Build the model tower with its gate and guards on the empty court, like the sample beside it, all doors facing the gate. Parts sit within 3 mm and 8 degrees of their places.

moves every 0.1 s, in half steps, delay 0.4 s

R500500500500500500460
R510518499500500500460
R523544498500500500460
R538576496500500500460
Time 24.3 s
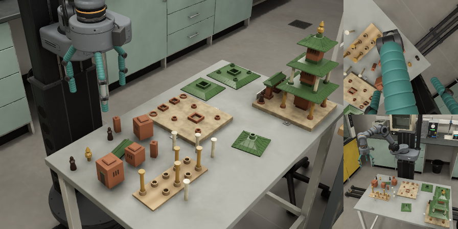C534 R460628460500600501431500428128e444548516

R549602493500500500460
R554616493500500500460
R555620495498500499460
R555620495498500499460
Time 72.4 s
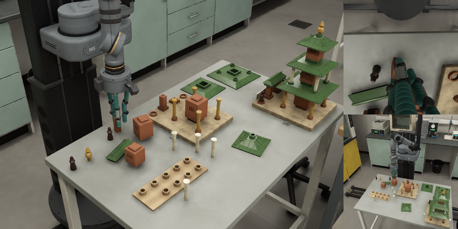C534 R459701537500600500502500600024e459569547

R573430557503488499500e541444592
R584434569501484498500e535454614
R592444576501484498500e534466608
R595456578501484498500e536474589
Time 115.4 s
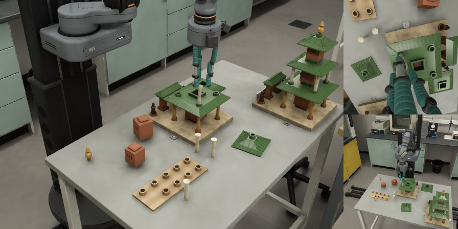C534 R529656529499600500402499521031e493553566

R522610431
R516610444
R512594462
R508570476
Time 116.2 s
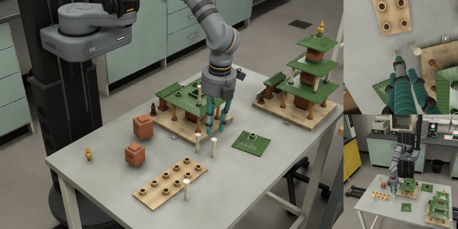C534 R538684501498600501402497521031e505578538

R503516499499500497500
R503532499
R502534501
R503526499498500499483
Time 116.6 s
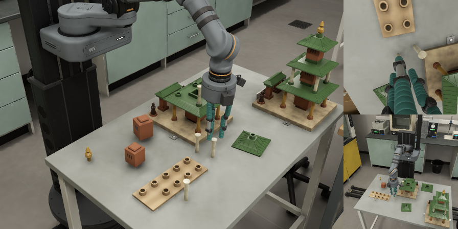C534 R538687500498600500403498522031e506581536

R500512500
hold
R500500500
hold
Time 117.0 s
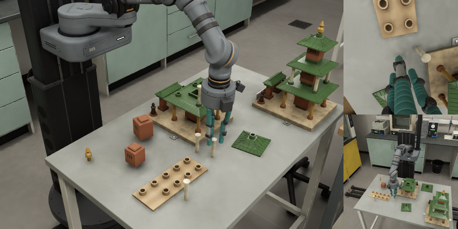C534 R538693500499600500403499522031e507584536

hold
R500498500
R500492500
R499482502
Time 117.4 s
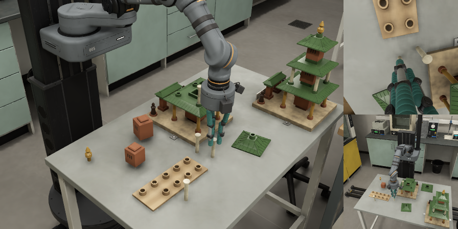C534 R538694500500600500403500522018e507585536

R499462509
R502440520
R505418541
R507404561e488438564
R508402578
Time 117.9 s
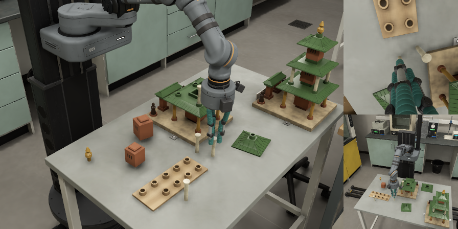C534 R538692500500600500403500522017e507583536

R509406588
R511420596
R511436603503500502500
R513462614
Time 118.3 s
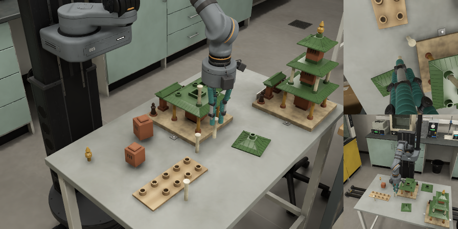C534 R539676508501600499403501522017e504571546

R515486616
R512514590
R507530556
R503524525
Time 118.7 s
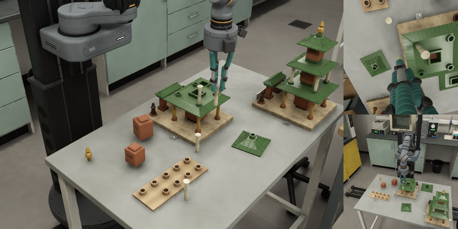C534 R541658529500600499402500522017e500558563

R501508506
hold
hold
hold
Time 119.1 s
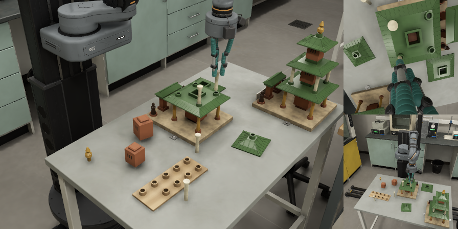C534 R543659548499600500403499522017e500556576

R502502501499500497500
R502506501
R500508500
R501510498
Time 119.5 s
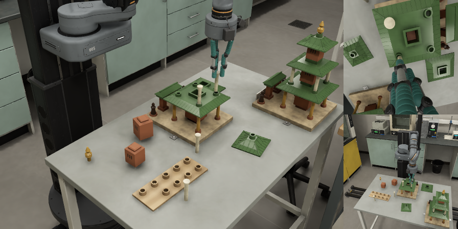C534 R543660549499600500402499522017e500556576

R501512498
R500512500
R499512502
R500508500
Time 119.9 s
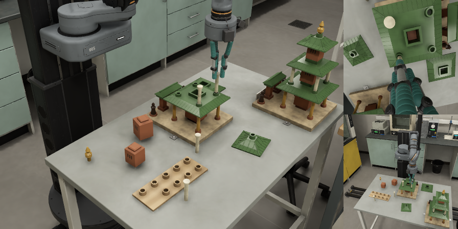C534 R544661549501600500402501522017e500556576

hold
hold
hold
hold
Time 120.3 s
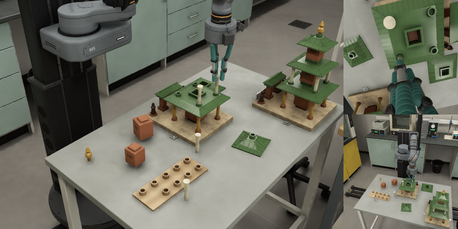C534 R544664549501600500403501522018e501558575

hold
hold
hold
hold
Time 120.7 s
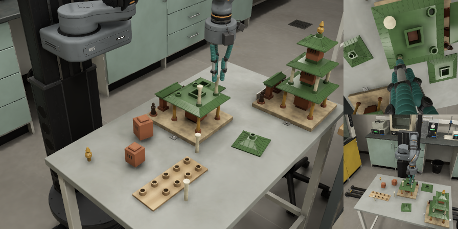C534 R544664549501600500403501522018e501558575

hold
hold
hold
hold
hold
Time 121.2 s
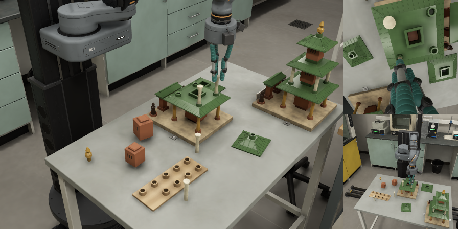C534 R544664549501600500403501522018e501558575

hold
R500504500500500500513
hold
hold
hold
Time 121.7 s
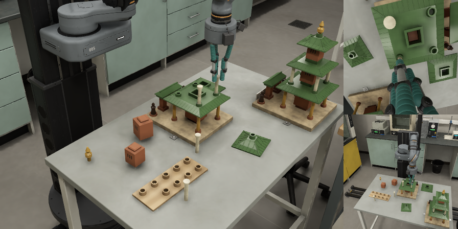C534 R544664549501600500403501522018e501558575

hold
R500502500
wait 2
R500494500
R500478500
